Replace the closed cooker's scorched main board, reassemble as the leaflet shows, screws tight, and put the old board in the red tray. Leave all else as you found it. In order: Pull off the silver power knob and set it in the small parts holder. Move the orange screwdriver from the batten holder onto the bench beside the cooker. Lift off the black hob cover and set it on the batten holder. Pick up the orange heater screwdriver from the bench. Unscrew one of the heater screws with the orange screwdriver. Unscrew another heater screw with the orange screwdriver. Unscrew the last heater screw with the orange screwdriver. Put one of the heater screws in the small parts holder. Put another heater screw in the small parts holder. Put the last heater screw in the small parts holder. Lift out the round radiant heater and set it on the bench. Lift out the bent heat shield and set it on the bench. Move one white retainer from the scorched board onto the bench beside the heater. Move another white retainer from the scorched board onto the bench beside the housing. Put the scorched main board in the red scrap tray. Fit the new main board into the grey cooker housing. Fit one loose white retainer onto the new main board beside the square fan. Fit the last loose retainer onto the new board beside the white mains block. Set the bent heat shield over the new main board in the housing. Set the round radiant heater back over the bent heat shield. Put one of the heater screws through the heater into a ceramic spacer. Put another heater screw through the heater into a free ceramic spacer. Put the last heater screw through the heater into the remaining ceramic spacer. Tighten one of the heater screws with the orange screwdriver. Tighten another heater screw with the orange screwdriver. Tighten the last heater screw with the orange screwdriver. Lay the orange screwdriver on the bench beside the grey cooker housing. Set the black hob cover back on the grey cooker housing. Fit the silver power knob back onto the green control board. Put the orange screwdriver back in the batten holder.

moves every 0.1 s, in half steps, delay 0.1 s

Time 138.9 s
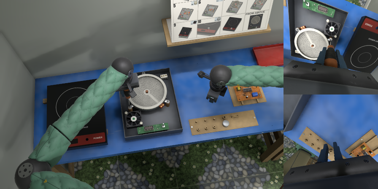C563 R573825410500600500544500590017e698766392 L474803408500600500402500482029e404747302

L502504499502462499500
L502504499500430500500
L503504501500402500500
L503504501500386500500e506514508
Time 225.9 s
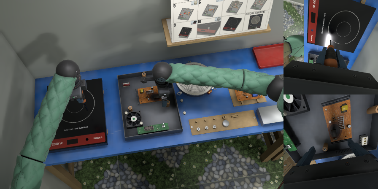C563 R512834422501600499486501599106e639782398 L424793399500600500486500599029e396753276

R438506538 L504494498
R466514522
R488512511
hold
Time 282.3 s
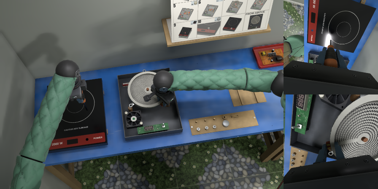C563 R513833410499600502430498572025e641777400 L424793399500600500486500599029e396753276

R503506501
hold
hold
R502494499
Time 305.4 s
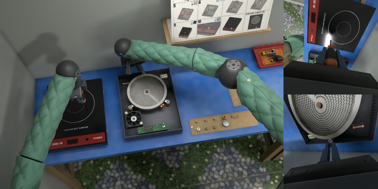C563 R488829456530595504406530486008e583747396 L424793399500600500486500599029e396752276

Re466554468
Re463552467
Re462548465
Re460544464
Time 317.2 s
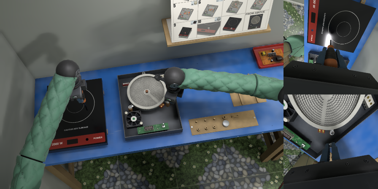C563 R525827411501600499540500592008e649788395 L424793399500600500486500599029e396752276

R495522507
hold
hold
hold
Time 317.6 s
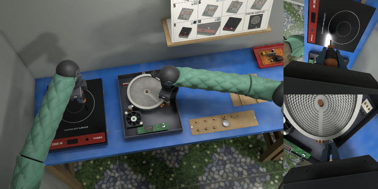C563 R521831415500600499545500589008e646789394 L424793399500600500486500599029e396752276

R502512499
R504524498
R504526498
R504516498
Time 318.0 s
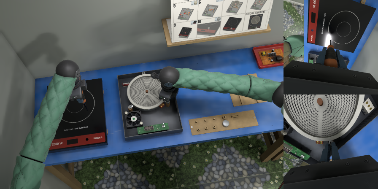C563 R521834415500600500545500589008e646790394 L424793399500600500486500599029e396752276

R502506499
R502500499
hold
hold
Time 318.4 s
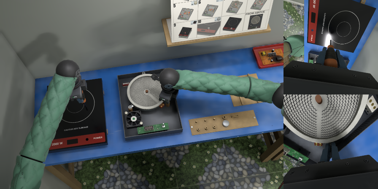C563 R521837415500600500545500589008e646791393 L424793399500600500486500599029e396752276

hold
R504500498
R504502498
hold
R502498499500500500506 L508496498500498500500
L533496503500492500500
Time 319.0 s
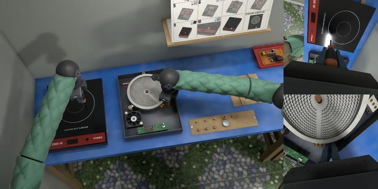C563 R521837415500600500545500589008e646791393 L424793399500600500486500599029e396752276

R504492498 L564496510501488502500
R508470498 L589498516501484502500
R519448497 L601500518500480500500
R551450494 L605500516500478500500
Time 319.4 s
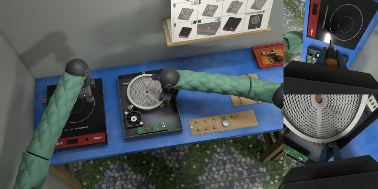C563 R522835415500600500545500589014e646790394 L435793401499600500478500598029e398755281

R584468489e567498495 L606498514500478500500
R605482487 L607498516500480500500
R610486487 L605498516500480500500
R611488489 L595500515500480500500
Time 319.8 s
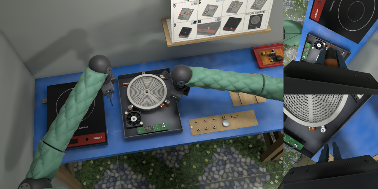C563 R537828413500600500545500589014e661788393 L457794405500600500463500593029e404761293

R611490489 L585506513499482498500e535524556
R611490489 L558514509499488498500
R605488490 L527520504
R589490491 L511516499
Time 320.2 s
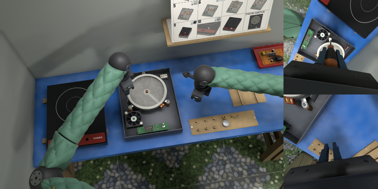C563 R559826411500600500545500589014e683786389 L473795408500600499452501588029e410765302

R565492492
R536496495
hold
R502498499
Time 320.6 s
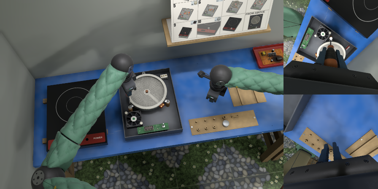C563 R574825410500600500545500589014e697783384 L475798408500600499452501588029e410766302

hold
hold
hold
L501494497
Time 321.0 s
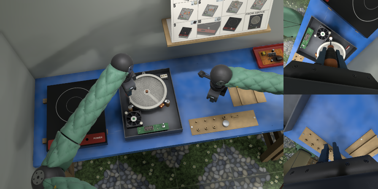C563 R574825410500600500545500589014e697783384 L475798409500600499452501588029e410766302

L500494496
hold
hold
hold
L501512497
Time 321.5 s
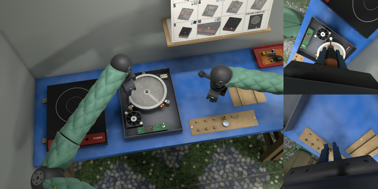C563 R574825410500600500545500589014e697783384 L474798408500600499452501588029e410766302

L503528496
L503526496
L503514496
L501508497501498502500
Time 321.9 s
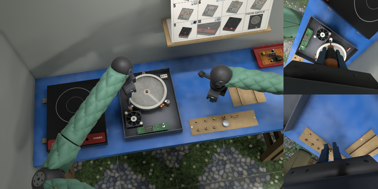C563 R574825410500600500545500589014e697783384 L474802408500600499452501588029e410768301

L502506499501502502500
L504504498500518500500
L502504499500538500500
L502504499500570500500e501490511
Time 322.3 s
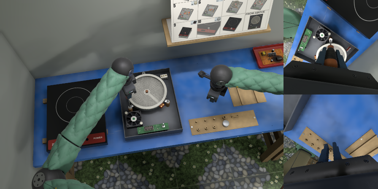C563 R574825410500600500545500589014e697783384 L474803408500600500456500590029e410768301

L502504499500596500500
L502504499500612500500
L502504499500614500500e498482510
L502502499500614500500
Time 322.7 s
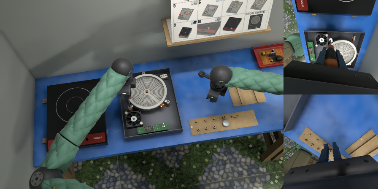C563 R574825410500600500545500589014e696783384 L474804408500600500516500599029e409765301

L504502498500614500500
L504502498500614500500
L504502498500612500500e498482510
L504502498500612500500
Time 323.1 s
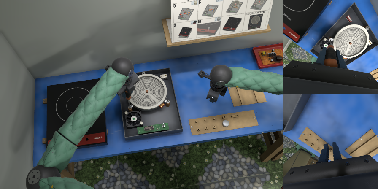C563 R574825410500600500545500589014e696783384 L474804408500600500583500556029e408761301

L504502498500614500500
L504502498500616500500
L504502498500614500500
L504502498500614500500e501486511
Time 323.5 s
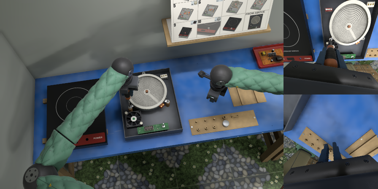C563 R574825410500600500545500589014e697783384 L474804408500600500597500478029e407757301

L503502496500614500500
L503502496500612500500
L503502496500612500500
L503502496500614500500e505490513
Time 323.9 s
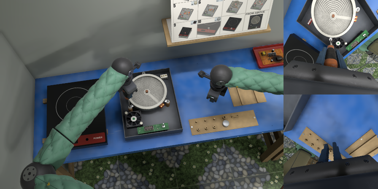C563 R574825410500600500545500589014e697783384 L474804408500600500551500414029e406754302

L503502496500616500500
L503502496500616500500
L503502496500612500500e504492512
L503502496500614500500
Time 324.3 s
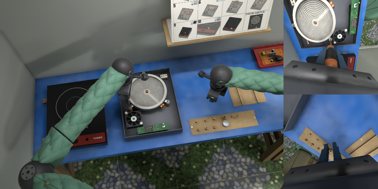C563 R574825410500600500545500589014e697783384 L475804408500600500472500404029e405751302

L501502497500616500500
L501502497500616500500e504492512
L501502497500606500500
L503502496500566500500
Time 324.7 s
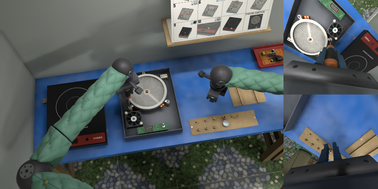C563 R574825410500600500545500589014e697783384 L474804408500600500410500456029e405748302

L504502498500528500500
hold
hold
L501494497
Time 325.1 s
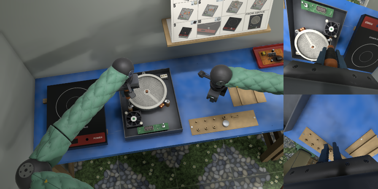C563 R574825410500600500545500589014e697783385 L474804408500600500401500484029e405747302

L501486497500498500500
L504484498500482500500
L504488498500462500500
L504494498500430500500e508510512
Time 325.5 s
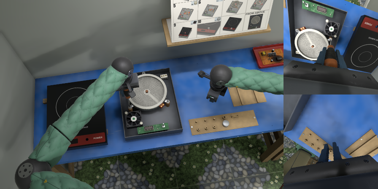C563 R574825410500600500545500589014e697783384 L474802408500600500402500479029e404747302

L504496498500402500500
L504498498500388500500
L502498499500386500500e507512510
L502496499500386500500
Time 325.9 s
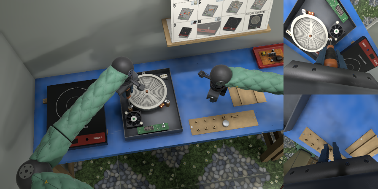C563 R574825410500600500545500589014e697783384 L475802408500600500433500426029e405749302

L502496499500386500500
L504496498500386500500
L502496499498386501500
L502496499498388501500e512516514
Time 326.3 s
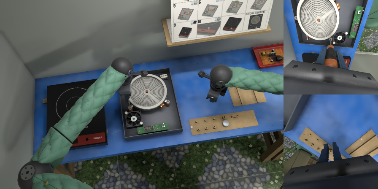C563 R574825410500600500545500589014e697783384 L475802408501600500510500401029e405751302

L503498501500386500500
L502498499501386502500
L501498497500384500500e510518511
L502494499500386500500
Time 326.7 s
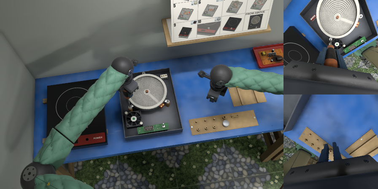C563 R574825410500600500545500589014e697783384 L474803408500600500580500440029e406755302

L502496499500388500500
L504496498500388500500
L501496497500386500500e508516507
L503498496500386500500
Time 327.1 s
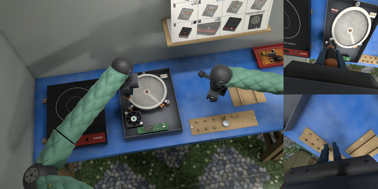C563 R574825410500600500545500589014e697783384 L474802408500600500598500518029e407758301

L502496499500386500500
L504496498500386500500
L501496497501386502500e511520508
L501496497501388502500
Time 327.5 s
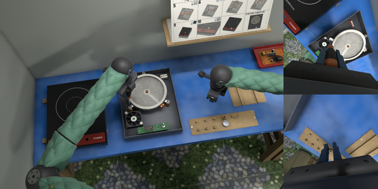C563 R574825410500600500545500589014e697783384 L474802408500600500553500585029e408762301

L501496497500394500500
L503506496500430500500
L504512498500476500500
L504508498500514500500
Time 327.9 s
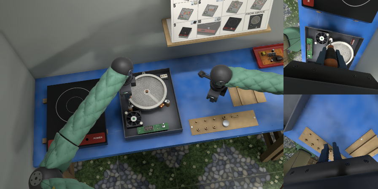C563 R574825410500600500545500589014e697783384 L474803408500600500486500599029e409765301

L504502498500538500500
L504502498500570500500e501488511
L502502499500600500500
L502502499500612500500
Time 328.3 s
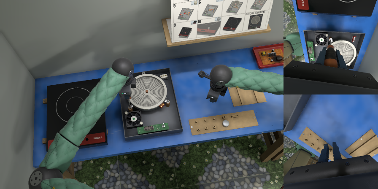C563 R574825410500600500545500589014e697783384 L474804408499600500512500599029e409764301

L502502499500616500500
L504502498500616500500e498482510
L504502498500616500500
L504502498500616500500
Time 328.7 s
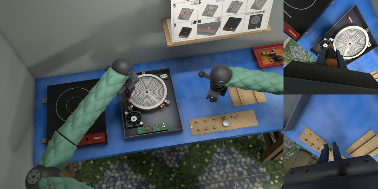C563 R574825410500600500545500589014e696783384 L474804408500600500580500560029e407760301

L504502498500616500500
L504502498500616500500e502486513
L504502498500614500500
L504502498500616500500
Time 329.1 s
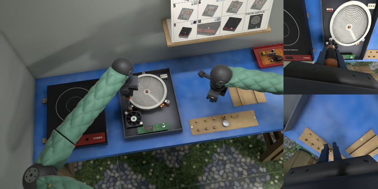C563 R574825410500600500545500589014e696783384 L474804408500600500598500481029e406756301

L503502496500618500500
L503502496500614500500e504490512
L503502496500618500500
L503502496500616500500
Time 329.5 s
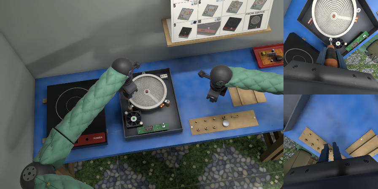C563 R574825410500600500545500589014e697783385 L474804408500600500553500415029e406753302

L503502496500614500500e504492512
L503502496500614500500
L501502497500614500500
L501502497500616500500e504490512
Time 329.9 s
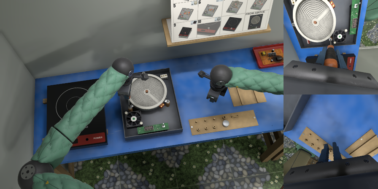C563 R574825410500600500545500589014e697783384 L475804408500600500473500404029e405750302

L501502497500618500500
L503502496500614500500
L503502496500608500500
L503502496500572500500
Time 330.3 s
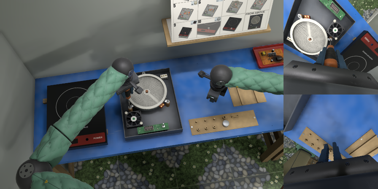C563 R574825410500600500545500589014e697783384 L474804408500600500411500454029e405748302

hold
hold
L502502499
L502500499
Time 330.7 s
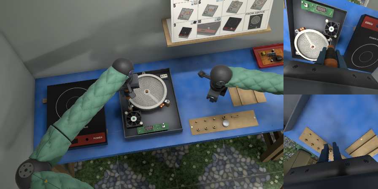C563 R574825410500600500545500589014e697783384 L474804408500600500401500484029e405747302

L504494498e503494510
L503486496500498500500e503492510
L501484497500484500500
L504488498500462500500
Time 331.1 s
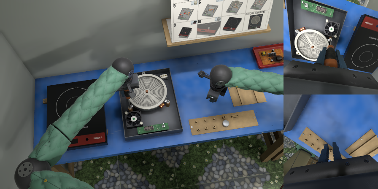C563 R574825410500600500545500589014e697783384 L474803408500600500401500483029e404746302

L504496498500430500500
L504498498500404500500
L502496499500390500500
L502496499500386500500e507512510
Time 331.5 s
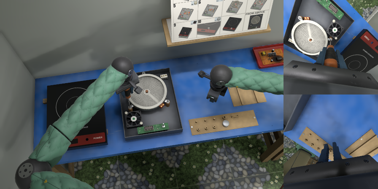C563 R574825410500600500545500589014e697783384 L474802408500600500419500441029e405747302

L502496499501384502500
L502496499501386502500
L504496498500386500500
L504496498500388500500e510518511
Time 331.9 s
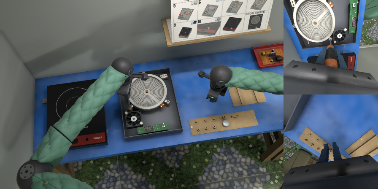C563 R574825410500600500545500589014e697783384 L474802408500600500490500401029e405750302

L502496499500386500500
L502496499500386500500
L502498499500384500500e510518511
L502498499500384500500
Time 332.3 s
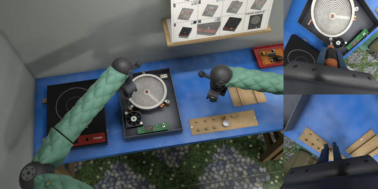C563 R574825410500600500545500589014e697783384 L474802408500600500565500424029e406753302

L502496499500386500500
L503496496500386500500e510518511
L503496496500388500500
L502496499500386500500
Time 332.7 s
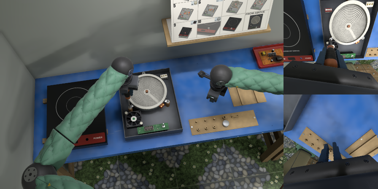C563 R574825410500600500545500589014e697783384 L474803408500600500600500497029e406756301

L502496499500386500500e512520510
L503498496500386500500
L504496498500386500500
L504498498500386500500e512522510
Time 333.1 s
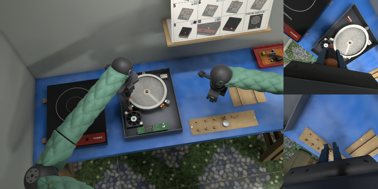C563 R574825410500600500545500589014e697783384 L474802408500600500569500572029e407759301

L502496499500388500500
L501496497501394502500
L503504496501432502500
L503512496500478500500
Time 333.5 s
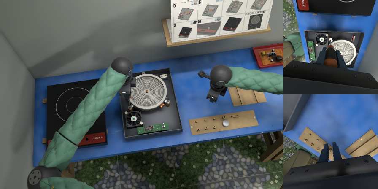C563 R574825410500600500545500589014e697783384 L474802408500600500495500600029e409763301

L502508499500514500500
L502502499500538500500
L504502498500570500500e502488513
L502502499500600500500
